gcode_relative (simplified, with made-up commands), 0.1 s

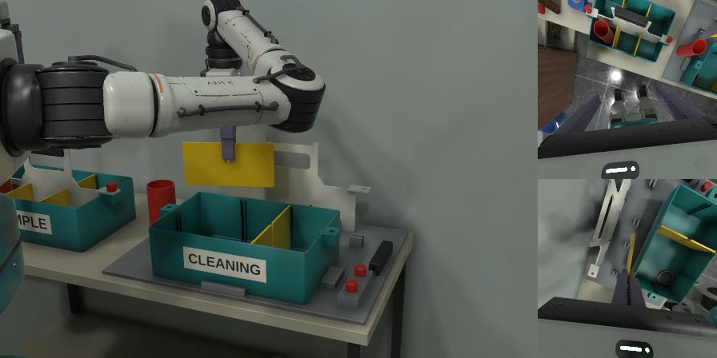R 467 -420 1018, 1 -1 -100, -98 20 -1, 3. L 369 -5 1147, 0 0 -100, 0 -100 0, 128. Base. Camera -713 -421 1376, 94 -6 -33, -7 -100 -2

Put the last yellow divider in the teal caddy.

T1 G91 G1 X-9.9 Y1.4 Z3.3 A0.0 B0.0 C5.8 S0.3
